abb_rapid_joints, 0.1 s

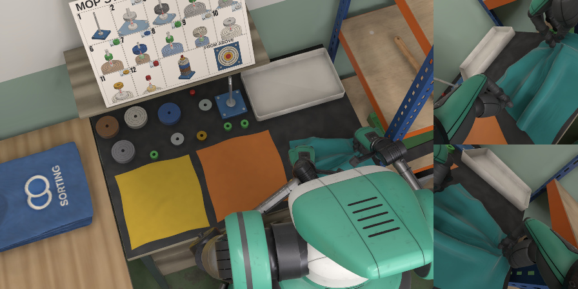R joints -9 29 -12 115 19 -60 12, 412 -212 39, 1 0 -100, 98 20 1, 0, tips 11 46 121, 22 51 126, 4 58 125, -13 48 122, -28 49 109. L joints 17 17 -59 106 -7 -75 53, 376 -34 38, 0 -1 -100, -98 17 0, 0, tips 10 -56 120, 20 -45 124, 4 -63 125, -13 -50 122, -28 -52 109. Torso joints 358. Base. Camera -261 254 1709, 41 -1 -91, -12 -99 -4
T_ROB_R: MoveAbsJ [-8.6,29.4,-12.0,115.0,18.6,-59.6,12.1], vmax, fine, tool0;
T_ROB_R: g_MoveTo 0.0;
T_ROB_R: Set_thumb [11.2,46.2,120.5];
T_ROB_R: Set_index [22.4,50.5,125.8];
T_ROB_R: Set_middle [4.3,57.8,125.4];
T_ROB_R: Set_ring [-12.9,47.5,121.8];
T_ROB_R: Set_little [-28.1,49.2,109.4];
T_ROB_L: MoveAbsJ [16.9,17.0,-58.5,106.2,-6.5,-75.5,52.7], vmax, fine, tool0;
T_ROB_L: g_MoveTo 0.0;
T_ROB_L: Set_thumb [9.9,-55.9,120.2];
T_ROB_L: Set_index [20.4,-44.6,123.6];
T_ROB_L: Set_middle [3.6,-63.2,124.7];
T_ROB_L: Set_ring [-12.8,-50.4,121.9];
T_ROB_L: Set_little [-27.9,-52.2,109.5];
Set_torso [357.8];
Set_base [0.0,0.0,0.0];

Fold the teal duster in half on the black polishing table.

T_ROB_R: MoveAbsJ [-8.1,29.5,-12.0,115.3,19.0,-60.9,12.2], vmax, fine, tool0;
T_ROB_R: g_MoveTo 0.1;
T_ROB_R: Set_thumb [19.3,71.6,106.3];
T_ROB_R: Set_index [18.4,27.4,113.7];
T_ROB_R: Set_middle [4.2,46.9,120.5];
T_ROB_R: Set_ring [-12.8,47.7,121.7];
T_ROB_R: Set_little [-28.0,49.1,109.4];
T_ROB_L: MoveAbsJ [17.2,16.7,-58.3,106.4,-5.9,-76.6,52.0], vmax, fine, tool0;
T_ROB_L: Set_thumb [16.4,-65.4,115.6];
T_ROB_L: Set_index [20.3,-39.0,119.5];
T_ROB_L: Set_middle [3.7,-58.2,123.2];
T_ROB_L: Set_little [-27.9,-53.2,109.5];
Set_base [-0.1,-0.1,0.0];
